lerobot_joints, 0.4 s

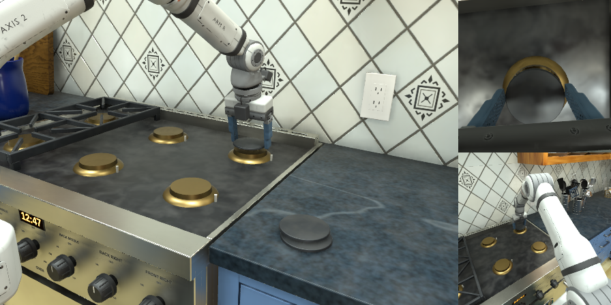R joints 14 55 68 4 45 -16, 767 -162 31, 21 0 -98, -1 -100 0, 85. Torso joints 566. Camera -123 -605 369, 81 46 -35, 50 -86 3
{"j1.pos": 13.8, "j2.pos": 54.8, "j3.pos": 68.4, "j4.pos": 4.1, "j5.pos": 44.9, "j6.pos": -16.0, "grip.pos": 77, "t1.pos": 565.5}

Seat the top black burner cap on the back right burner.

{"j1.pos": 13.8, "j2.pos": 55.6, "j3.pos": 68.7, "j4.pos": 4.3, "j5.pos": 43.8, "j6.pos": -16.2, "grip.pos": 68, "t1.pos": 565.6}
